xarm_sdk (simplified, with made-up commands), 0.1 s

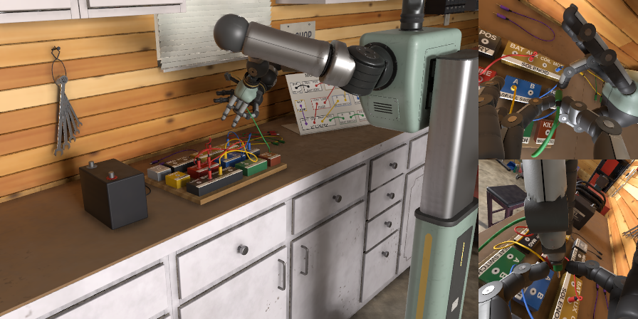R 648 133 222, -16 90 -41, 77 37 52, 19, tips 0 -20 129, 23 99 132, 0 17 131, -23 100 132. L 630 137 245, 62 -24 -75, 17 -89 42, 5, tips 0 12 144, 23 -78 145, 0 -10 146, -23 -78 145. Base. Camera -611 1358 658, 67 -66 -33, -70 -71 -2
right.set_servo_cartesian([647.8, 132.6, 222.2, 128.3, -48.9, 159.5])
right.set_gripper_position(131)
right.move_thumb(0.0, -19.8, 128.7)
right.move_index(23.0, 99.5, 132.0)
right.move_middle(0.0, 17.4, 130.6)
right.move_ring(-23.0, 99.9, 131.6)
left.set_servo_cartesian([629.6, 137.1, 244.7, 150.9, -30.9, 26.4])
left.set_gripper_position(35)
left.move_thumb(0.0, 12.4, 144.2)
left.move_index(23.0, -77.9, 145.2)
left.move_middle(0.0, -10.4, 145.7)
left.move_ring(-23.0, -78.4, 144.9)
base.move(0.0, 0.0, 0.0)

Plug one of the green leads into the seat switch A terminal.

right.set_servo_cartesian([647.9, 132.5, 222.2, 128.3, -48.9, 159.6])
right.set_gripper_position(134)
right.move_thumb(0.0, -20.3, 128.9)
right.move_index(23.0, 102.2, 129.0)
right.move_middle(0.0, 17.3, 130.3)
right.move_ring(-23.0, 101.7, 130.0)
left.set_servo_cartesian([629.6, 137.2, 244.6, 150.9, -30.9, 26.4])
left.set_gripper_position(0)
left.move_thumb(0.0, -9.8, 132.2)
left.move_index(23.0, -78.5, 144.8)
left.move_middle(0.0, 23.3, 124.5)
left.move_ring(-23.0, -78.6, 144.9)
base.move(0.1, 0.1, 0.0)
